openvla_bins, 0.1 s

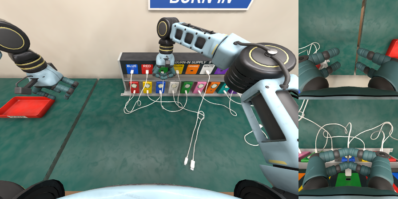R 73 -106 525, 0 76 65, -100 0 0, 0, tips 19 -4 108, 19 5 108, -19 5 109, -19 -6 109. L -345 -12 408, 0 64 77, -100 0 -1, 34, tips 19 25 110, 19 -25 109, -19 -25 109, -19 25 110. Base. Head 0 50. Camera 517, 0 -64 -77

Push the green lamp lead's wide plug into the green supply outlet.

128 127 130 128 128 128 1 128 128 128 128 128 128 128 128 128 128 128 128 128 128 128 128 128 128 77 128 128 128 128 128 128 128 128 128 128 128 128 128 128 128 128 128
